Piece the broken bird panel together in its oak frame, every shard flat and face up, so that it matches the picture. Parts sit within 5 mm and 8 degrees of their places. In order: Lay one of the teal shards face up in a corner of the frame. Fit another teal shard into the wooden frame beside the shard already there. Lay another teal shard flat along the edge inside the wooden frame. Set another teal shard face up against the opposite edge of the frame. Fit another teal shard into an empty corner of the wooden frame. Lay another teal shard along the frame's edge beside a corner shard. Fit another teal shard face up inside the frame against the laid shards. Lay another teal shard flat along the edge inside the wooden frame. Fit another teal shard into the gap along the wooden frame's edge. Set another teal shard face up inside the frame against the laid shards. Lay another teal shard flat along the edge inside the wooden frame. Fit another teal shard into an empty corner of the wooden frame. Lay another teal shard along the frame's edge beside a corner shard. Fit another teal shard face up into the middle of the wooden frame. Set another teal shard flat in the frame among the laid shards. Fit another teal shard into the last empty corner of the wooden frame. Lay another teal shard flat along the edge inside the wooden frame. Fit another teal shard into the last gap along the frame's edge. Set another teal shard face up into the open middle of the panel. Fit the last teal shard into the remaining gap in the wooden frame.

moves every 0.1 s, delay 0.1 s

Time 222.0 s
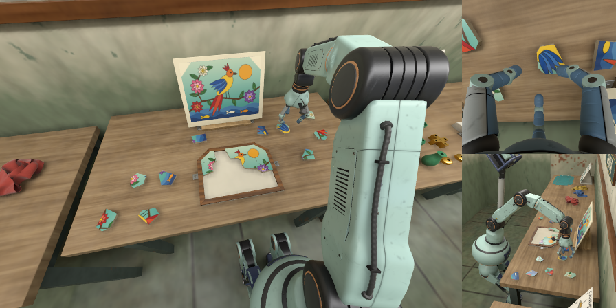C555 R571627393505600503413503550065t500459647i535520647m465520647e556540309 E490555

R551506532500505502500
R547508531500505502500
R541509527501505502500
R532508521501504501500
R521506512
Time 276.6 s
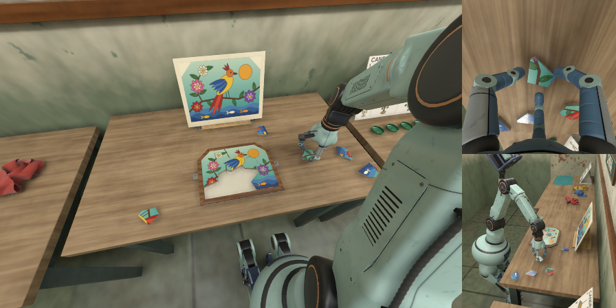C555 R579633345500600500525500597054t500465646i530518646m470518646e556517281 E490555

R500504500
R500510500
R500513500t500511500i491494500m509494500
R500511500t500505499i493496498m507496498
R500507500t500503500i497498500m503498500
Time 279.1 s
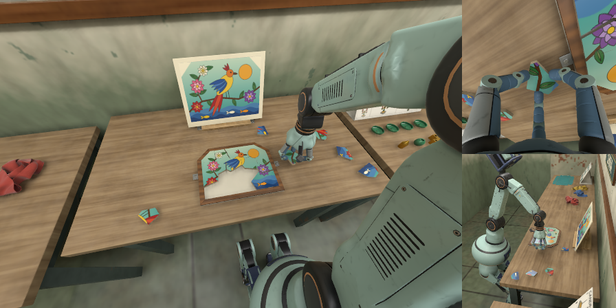C555 R554628336508600502421506561037t500475645i524513645m477513645e547511268 E490555

R472499491497464497500
R472499491496464497500
R473499491496464497500i472485484m527488485
R472499491496463498500
R472499490495464498500
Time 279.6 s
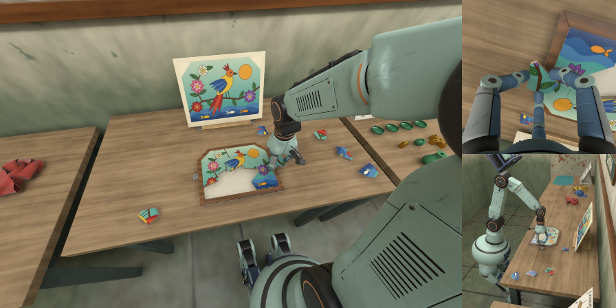C555 R539628331513599503401513495037t500475645i524513645m477513645e545510265 E490555

R472499490495463497500
R473500490495464496500
R472501490494463496500
R472503491493464497500
R473504491493465497500
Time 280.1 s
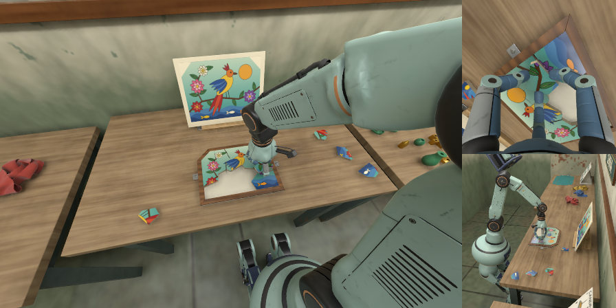C555 R524628326519598503429516431037t500475645i524513645m477513645e542510265 E490555

R476504492494469497500
R481504493495475498500
R487504495496482499500
R492502498498489499500
R496501499499495500500
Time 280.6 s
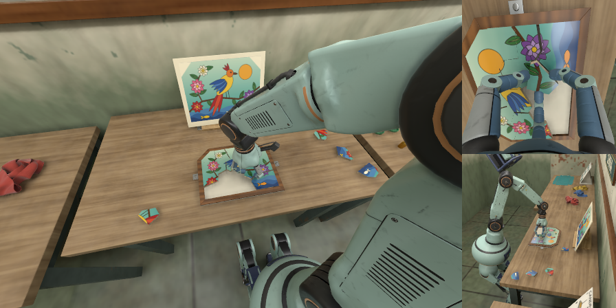C555 R515630323522598504465511407037t500475645i524513645m477513645e539511267 E490555

hold
R500500500
R500500500500500500500m528489485
hold
hold
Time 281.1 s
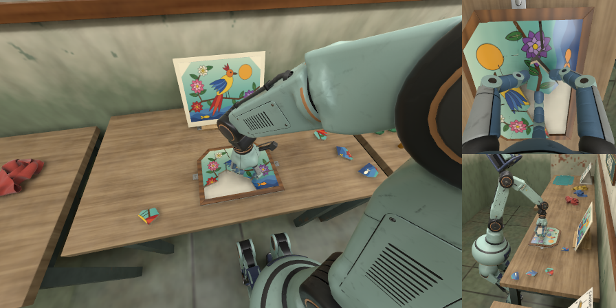C555 R514630323521598504466511406037t500475645i524513645m478513645e539511267 E490555

R500502500
R501504501
R501507500
R500508500
R500505500
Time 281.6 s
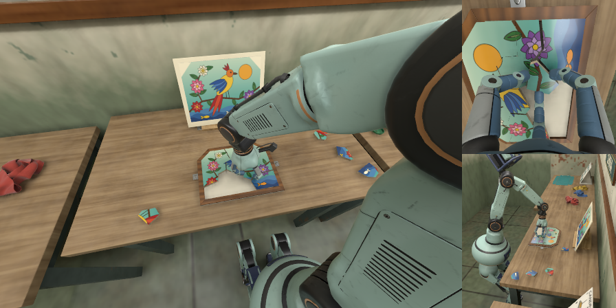C555 R515633323521598504466511406037t500475645i524513645m478513645e538512269 E490555

R500502500t500510496i485492494m515494494
Rt500499500i499500500m501500500
Rt500498500i501501500m498501500
Rt500497500i502501500m498501500
hold
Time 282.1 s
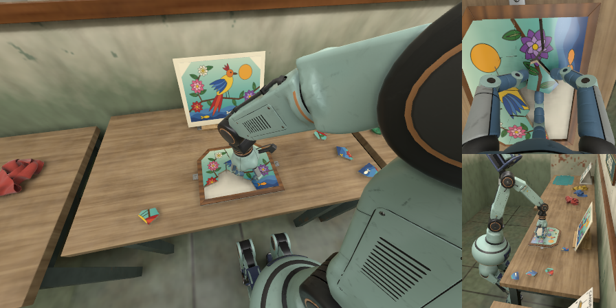C555 R515633323521598504466511407042t500472645i527515646m475515646e538512269 E490555

hold
Rt500499500m499501500
Rt500498501i501501501m498501501
Rt500497501m498501501
Rm498501501
Ri501501500
R501501500m499500500
R503501501
R504500502i501501500
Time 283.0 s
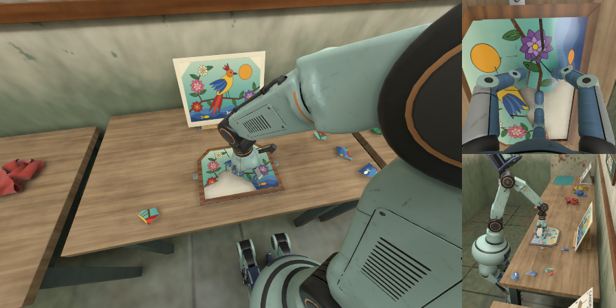C555 R515633323521598504466511407048t500468646i527516646m472516647e538512269 E490555

R504500502
hold
R501500501
hold
hold
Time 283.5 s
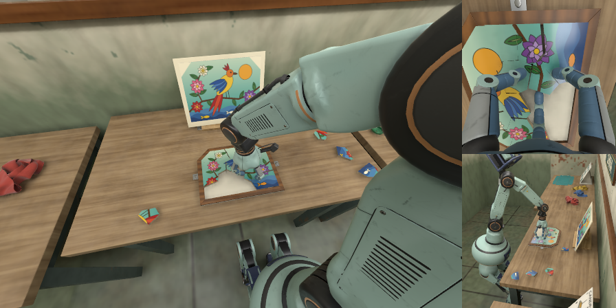C555 R516633324521598504466511407049t500468646i528516646m472516647e538512269 E490555

hold
R499492499
R499486499500501500500t500494500i505503500m495503500
R504488501501504500500t500492500i507504500m493504500
R511493503502509500500
R520495506503516502500
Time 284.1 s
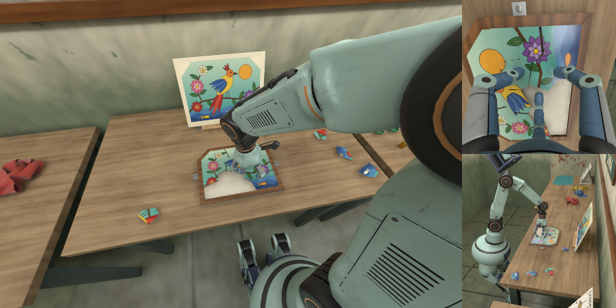C555 R517629324521598504462512408060t500462646i533519646m467519647e540511266 E490555

R528494507504523503500
R536494508505529503500
R542495510506533503500
R543497511506534503500
R543498511506535503500
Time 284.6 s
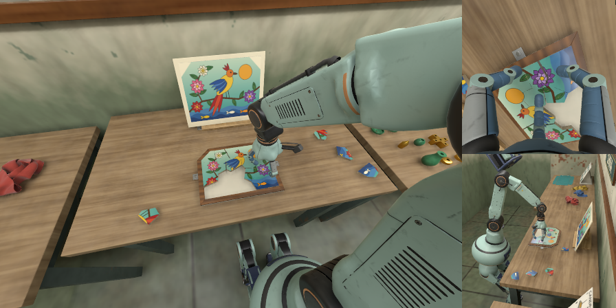C555 R536626328517599503421515440064t500460646i535520646m465520647e545509262 E490555

R542499511505534502500
R543500511505534502500
R544501511505535503500
R543501510504535503500
R543501511503534502500
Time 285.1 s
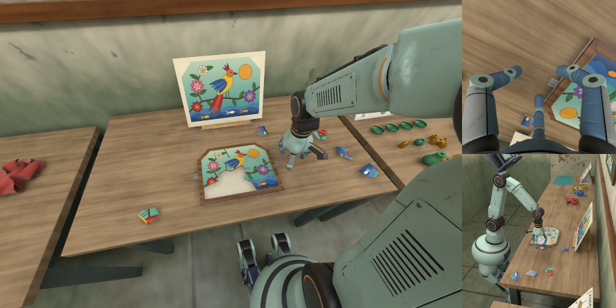C555 R559626334511599502401511503064t500460646i535520646m465520647e548510266 E490555

R543502511503534502500
R542502510503535502500
R542501510503535502500
R543502511503535502500
R544503511502535502500
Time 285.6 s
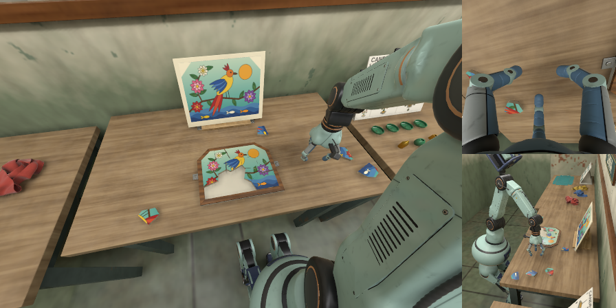C555 R582627340507600501423505564064t500460646i535520646m465520647e555514275 E490555

R544504511501535502500
R542505511501534502500
R541506510501533502500
R540508510501532502500
R534508508501528502500
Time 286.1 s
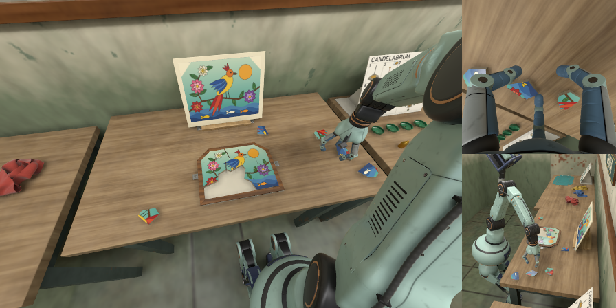C555 R606629346502600500478501598064t500460646i535520646m465520647e567521286 E490555

R526508506501521501500
R517506504500514500500
R510504503500508500500
hold
R501500500
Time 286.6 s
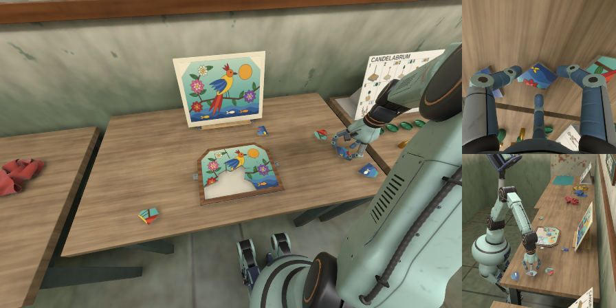C555 R616633349500600500508500600064t500460646i535520646m465520647e572525289 E490555

hold
R500500500500500500500
R500501500
R500507500
R500512500t500505500i495497500m505497500
R500512500t500502500i498499500m503498499
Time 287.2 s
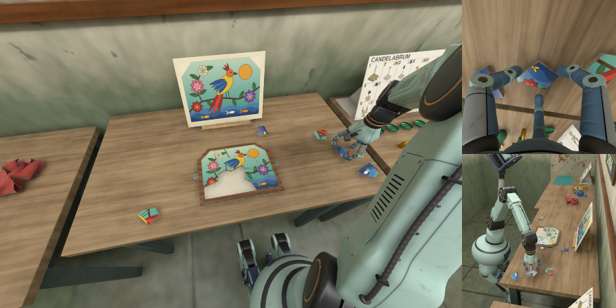C555 R617635349500600500508500600064t500460646i535520646m465520647e573526290 E490555

R500509500t500510498i488493497m513493496
R500505500t500504500i496498500m504498500
Rt500503501i497498501m502499501
Rt500506498i492495498m508495498
Rt500515495i480489492m519489492
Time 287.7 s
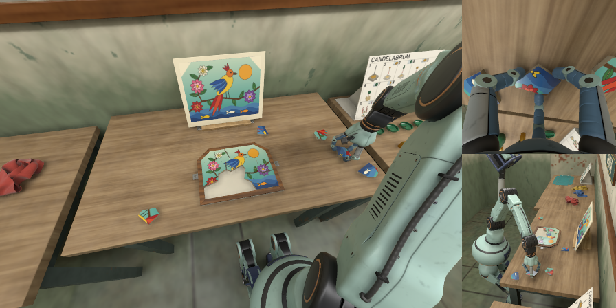C555 R617637349500600500508500600051t500466647i529517646m472516646e574527291 E490555

Rt500523491i472484486m528484486
hold
R500499499t500520492
R500491499i473486487m527484486
R499482500i473487487
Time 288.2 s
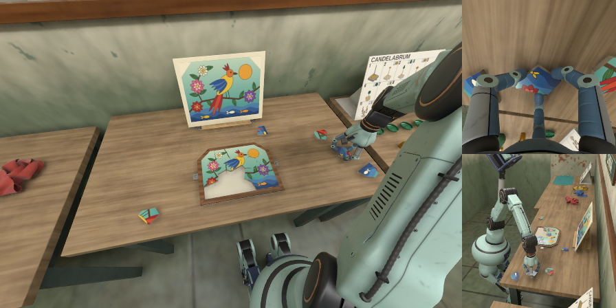C555 R617637349500600500508500600046t500469645i528515645m473516645e573526291 E490555

R493485498500497500500
R485492495500494501500
R474495492500489501500
R463493488500484501500
R452493485500480502500
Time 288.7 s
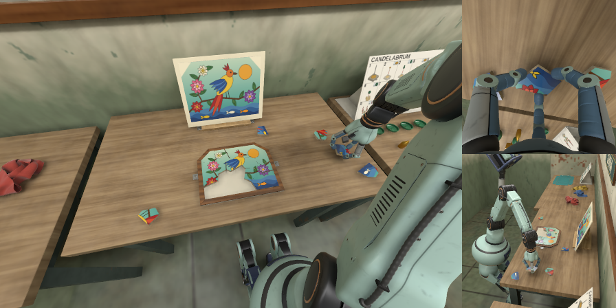C555 R608631346499600500496500600046t500469645i527515645m473515645e566520285 E490555

R446494483501478503500
R443495482501477503500
R443496482501477503500
R443498481501476503500i472488487m527485486
R444498482501476503500
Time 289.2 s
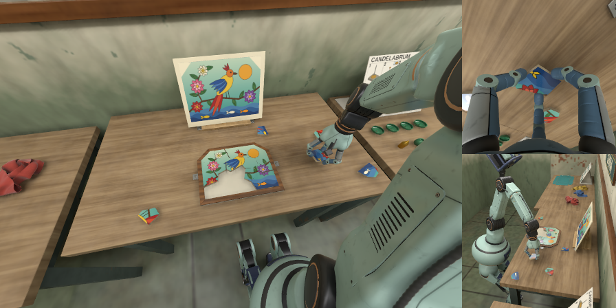C555 R578628336495600501455497589046t500469645i527515645m473515645e553512271 E490555

R443498482501477503500
R443499482502477503500
R442499481502476503500
R442499482502476503500
R442499482502476503500
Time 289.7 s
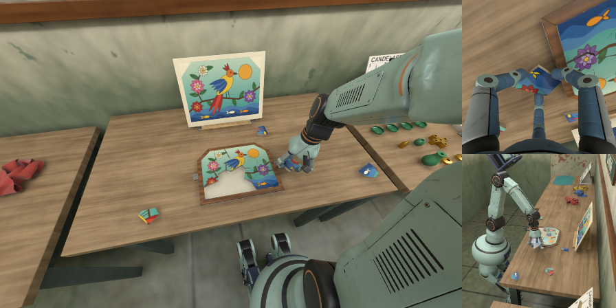C555 R547628326491600501421492560046t500469645i527516645m473515645e547508259 E490555

R442499482502477504500
R443499483503477504500
R442499482503476503500
R443500482503477503500
R442501482503477503500
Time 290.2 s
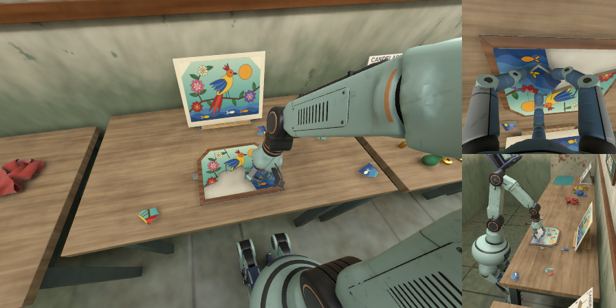C555 R515628316487599501403487519046t500469645i527516645m473515645e547507255 E490555

R444503483504477503500
R445504484504478503500
R454504487503482503500
R465504490502486503500i472488487m528486486
R476503493501491502500
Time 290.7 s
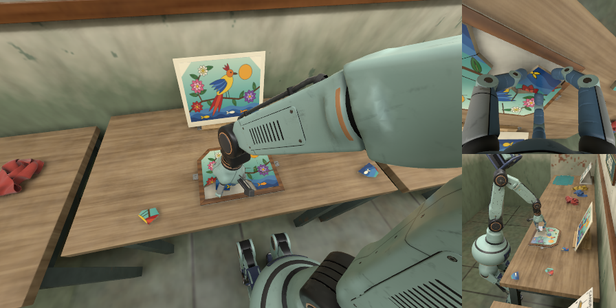C555 R488629307482598502403483480046t500469645i527516645m473516645e542509260 E490555

R485502496501495501500
hold
R498500500500499501500
hold
R500500500
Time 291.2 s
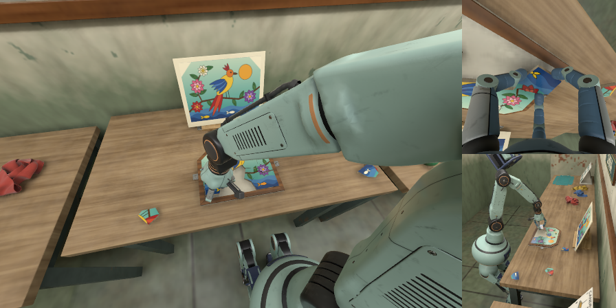C555 R482630305481598502405482473046t500469645i527516645m473516645e541509261 E490555

Ri471489487
R501501500
R501502499499500501500
R501506499
R501509500500500500500
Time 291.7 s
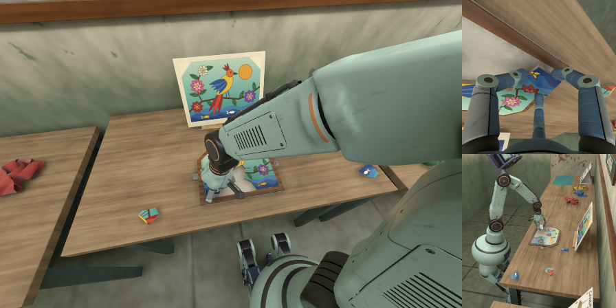C555 R483632305480598501406481473046t500470645i527516645m473516645e540510262 E490555

R500507501
R500504500t500514495i478491491m523489490
Rt500505499i492497498m508496498
Rt500499500i501500500m499500500
Rt500497500i502501500m498501500
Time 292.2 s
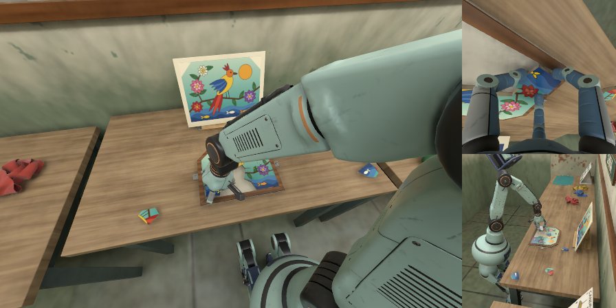C555 R483634305480598501406481473049t500468646i528517646m471517646e539510263 E490555

hold
R500500500
hold
Rt500499500i501501500m499501500
Rt500498501i502501501m498501501
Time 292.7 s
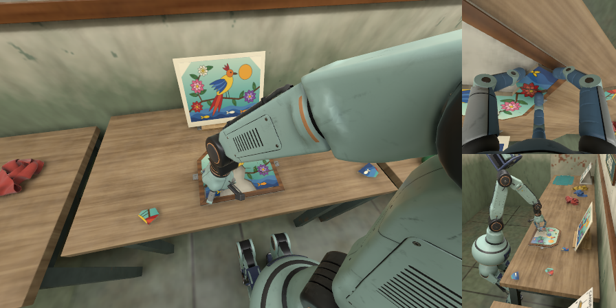C555 R483634305480598501405481473056t500465646i531518646m468518647e539510263 E490555

Rt500497501i502501501
hold
Ri501500500
R497500500
R495500499t500498501
R494501499
R495501499
hold
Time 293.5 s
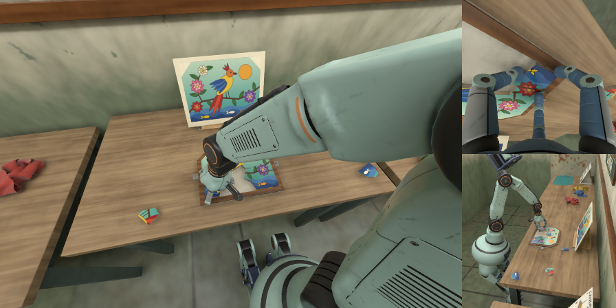C555 R481633305480598501405482473058t500462647i532518646m468518647e538510263 E490555

Rt500501500
hold
hold
R500495500t500501499
R501489500t500502499
R502491498498500500500t500501500
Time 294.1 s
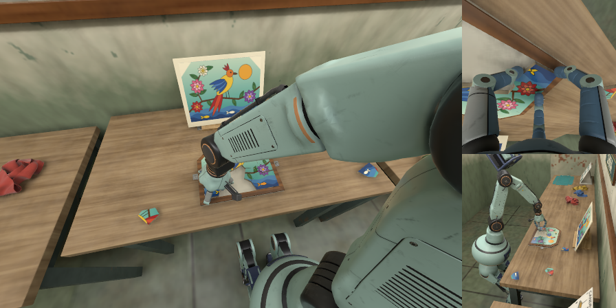C555 R481632305480598501405481473058t500463646i532518646m468518647e540510262 E490555

R501497496496500499500
R500500496495499499500
R501501497
R501504499498500500500
R500508500t500499500
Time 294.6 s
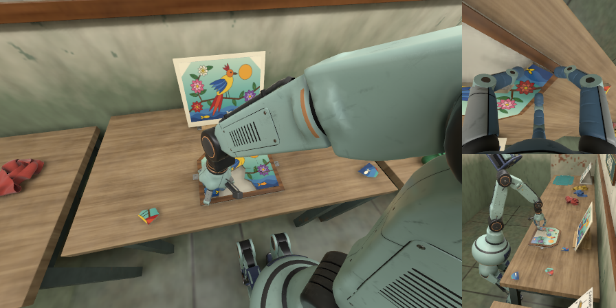C555 R481631303481598496405481474057t500463647i532518646m468518647e539510263 E490555

R500507500
R500504500
R499502499
R497501499
R497500499m500501500
